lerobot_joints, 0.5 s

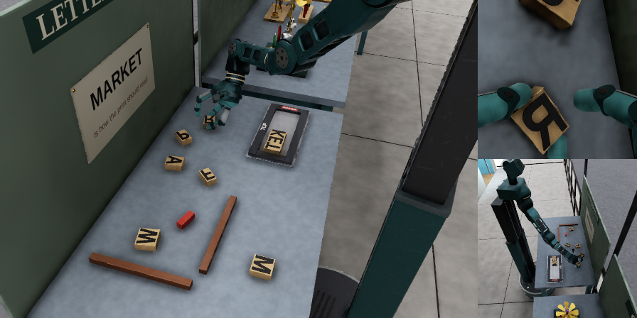R joints 28 35 40 27 -99 -10, 558 -119 881, 51 29 -81, 78 -55 30, 47, tips 0 -34 152, 22 13 149, -31 18 152. Torso joints 811. Base. Camera -52 845 1674, 34 -68 -65, -88 -48 4
{"j1.pos": 28.3, "j2.pos": 35.4, "j3.pos": 40.3, "j4.pos": 27.5, "j5.pos": -98.9, "j6.pos": -10.2, "grip.pos": 32, "thumb_x.pos": 0.0, "thumb_y.pos": -34.5, "thumb_z.pos": 152.1, "index_x.pos": 21.8, "index_y.pos": 12.6, "index_z.pos": 149.4, "middle_x.pos": -31.5, "middle_y.pos": 18.2, "middle_z.pos": 152.1, "t1.pos": 811.2, "forward.pos": 0.0, "left.pos": 0.0, "turn_left.pos": 0.0}

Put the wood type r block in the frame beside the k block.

{"j1.pos": 28.5, "j2.pos": 32.2, "j3.pos": 51.6, "j4.pos": 28.6, "j5.pos": -105.6, "j6.pos": -5.6, "grip.pos": 21, "thumb_x.pos": 0.0, "thumb_y.pos": -23.9, "thumb_z.pos": 149.4, "index_x.pos": 19.2, "index_y.pos": 11.1, "index_z.pos": 149.1, "middle_x.pos": -18.7, "middle_y.pos": 11.3, "middle_z.pos": 148.3, "t1.pos": 811.1, "forward.pos": -0.1, "left.pos": 0.0, "turn_left.pos": 0.0}
